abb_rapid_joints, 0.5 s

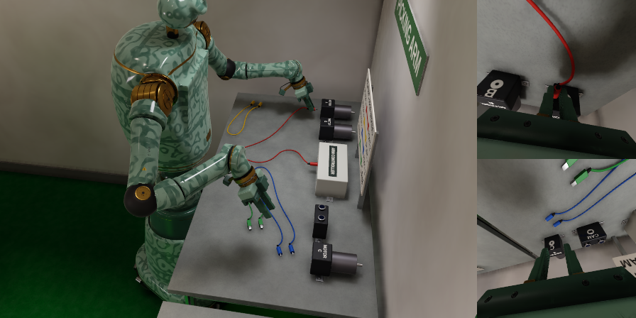R joints 18 67 -31 133 60 -92 89, 420 -333 964, 55 -9 -83, 14 99 -2, 29. L joints 15 40 -2 88 63 -81 24, 511 459 862, 48 0 -88, -1 100 0, 12. Torso joints 380. Base. Camera 522 -1309 1932, -15 77 -62, 98 19 -1
T_ROB_R: MoveAbsJ [17.6,67.0,-30.8,133.4,60.2,-92.4,88.9], vmax, fine, tool0;
T_ROB_R: g_MoveTo 29.0;
T_ROB_L: MoveAbsJ [15.0,40.1,-1.9,88.4,63.0,-81.3,24.5], vmax, fine, tool0;
T_ROB_L: g_MoveTo 12.1;
Set_torso [380.0];
Set_base [0.0,0.0,0.0];

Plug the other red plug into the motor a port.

T_ROB_R: MoveAbsJ [17.6,67.0,-30.9,133.4,60.2,-92.5,88.9], vmax, fine, tool0;
T_ROB_L: MoveAbsJ [19.5,40.1,-2.6,78.2,63.7,-76.7,16.2], vmax, fine, tool0;
T_ROB_L: g_MoveTo 0.1;
